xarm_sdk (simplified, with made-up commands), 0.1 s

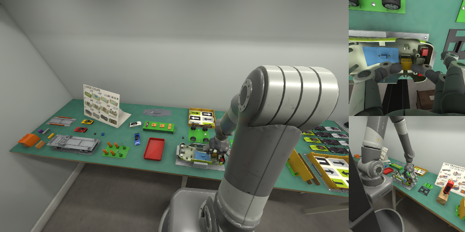R 407 -79 86, 0 -7 -100, -5 -100 7, 20, tips 0 -24 158, 30 94 176, 0 20 160, -30 94 176. Base. Camera 21 163 812, 70 5 -71, 8 -100 0
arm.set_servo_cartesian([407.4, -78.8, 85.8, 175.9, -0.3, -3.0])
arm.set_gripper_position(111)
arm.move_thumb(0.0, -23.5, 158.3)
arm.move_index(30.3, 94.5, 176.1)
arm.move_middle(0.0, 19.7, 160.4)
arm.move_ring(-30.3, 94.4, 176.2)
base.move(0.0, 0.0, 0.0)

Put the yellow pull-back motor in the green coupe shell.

arm.set_servo_cartesian([408.4, -78.6, 82.7, 176.4, -0.3, -2.5])
arm.set_gripper_position(30)
arm.move_thumb(0.0, -16.6, 154.9)
arm.move_index(30.3, 94.1, 176.3)
arm.move_middle(0.0, 8.8, 155.3)
arm.move_ring(-30.3, 94.3, 176.3)
base.move(0.2, 0.0, 0.0)
